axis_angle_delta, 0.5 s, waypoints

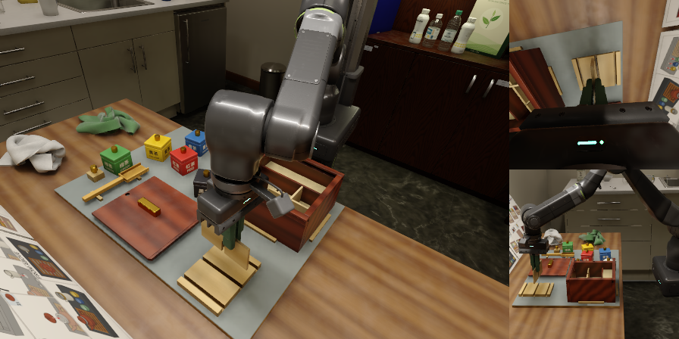R 685 97 123, 1 0 -100, 99 -17 1, 4. Base. Camera 974 274 539, -70 -36 -61, -51 86 8

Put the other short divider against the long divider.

position: -7.4 -1.4 5.8; rotation: 0.01 0.02 -1.00 32.9; gripper: 0.0
base: 0.0 0.0 0.0
